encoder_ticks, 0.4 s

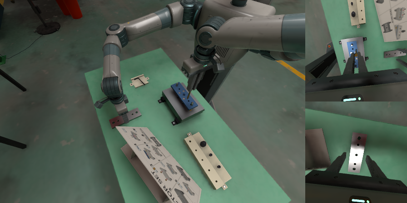R joints 84 28 -87 80 -96 89 72, 700 -171 49, 0 0 -100, -35 -94 0, 78. L joints 130 23 -110 122 -60 70 -24, 443 58 250, 1 0 -100, 93 -36 0, 12. Torso joints 693. Base. Camera 843 190 741, -39 -37 -84, -67 74 -1
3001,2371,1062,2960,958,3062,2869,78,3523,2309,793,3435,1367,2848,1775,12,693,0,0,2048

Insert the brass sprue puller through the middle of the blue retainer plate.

3002,2371,1062,2961,958,3063,2869,78,3509,2232,792,3482,1336,2773,1884,0,692,0,0,2048
